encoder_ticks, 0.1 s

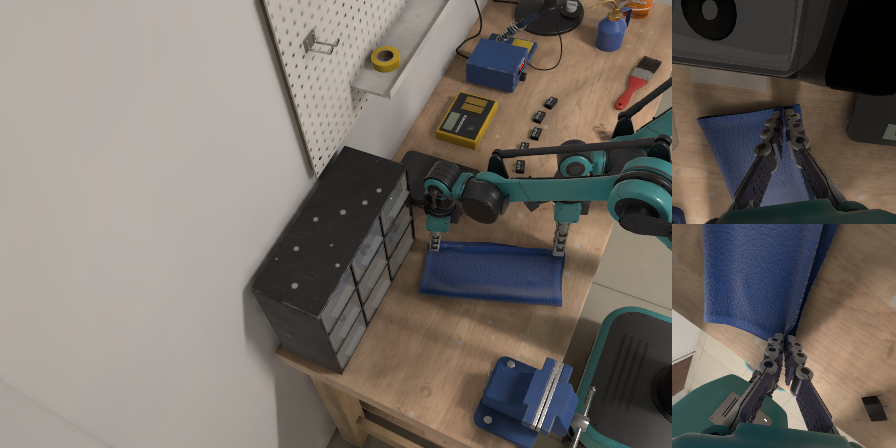R joints -20 30 147 15 89 0, 440 37 33, -8 24 -97, 32 -91 -26, 3. L joints -4 52 122 -2 85 24, 713 140 33, 9 4 -99, 33 -94 0, 4. Torso joints 100. Camera 340 890 1366, 39 -43 -82, -87 -48 -16
1825,2384,3717,2217,3066,2048,3,2001,2645,3435,2020,3010,2318,4,100

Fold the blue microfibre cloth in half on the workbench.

1823,2385,3718,2217,3066,2050,26,2001,2645,3434,2021,3011,2318,26,100
